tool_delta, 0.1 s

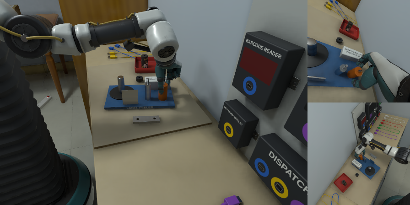R 37 366 607, 0 100 0, 27 0 96, 47, tips 14 16 124, 23 78 125, 6 78 125, -10 40 65, -22 40 58. Base. Camera 443, 0 59 81, 100 -1 0

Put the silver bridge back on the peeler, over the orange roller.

R500499479500500500500t500499500i500500500m500501500r500500500l500500500 B500500500
